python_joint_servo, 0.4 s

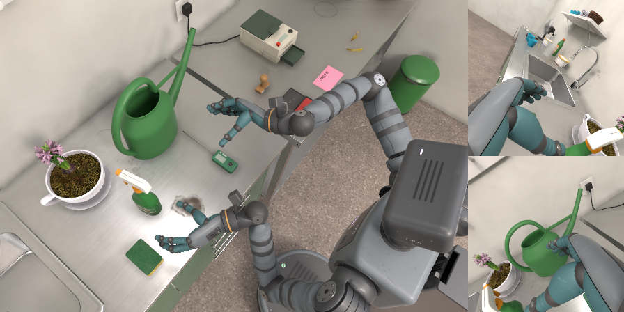R joints 106 34 -87 111 -134 68 -32, 545 15 306, 49 74 -45, 82 -57 -6, 96, tips 15 -12 123, 21 106 124, 4 106 125, -13 107 122, -28 104 102. L joints 22 5 -19 125 -57 -96 116, 492 265 194, 93 22 -29, 23 -97 -2, 88, tips 15 4 124, 21 -99 126, 4 -98 125, -12 -99 122, -28 -99 105. Torso joints 755. Camera 239 379 1037, 26 -39 -89, -78 -62 4
right.servo_j([1.857, 0.589, -1.511, 1.931, -2.340, 1.189, -0.564])
right.gripper.move(0.096)
right.move_thumb(0.015, -0.012, 0.123)
right.move_index(0.021, 0.106, 0.124)
right.move_middle(0.004, 0.106, 0.125)
right.move_ring(-0.013, 0.107, 0.122)
right.move_little(-0.028, 0.104, 0.102)
left.servo_j([0.388, 0.085, -0.328, 2.181, -1.002, -1.677, 2.019])
left.gripper.move(0.088)
left.move_thumb(0.015, 0.004, 0.124)
left.move_index(0.021, -0.099, 0.126)
left.move_middle(0.004, -0.098, 0.125)
left.move_ring(-0.012, -0.099, 0.122)
left.move_little(-0.028, -0.099, 0.105)
torso.move(0.755)

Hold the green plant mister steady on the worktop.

right.servo_j([1.779, 0.349, -1.520, 1.545, -2.110, 0.945, -0.864])
left.servo_j([0.411, 0.140, -0.394, 2.005, -0.867, -1.665, 2.145])
left.move_index(0.021, -0.098, 0.125)
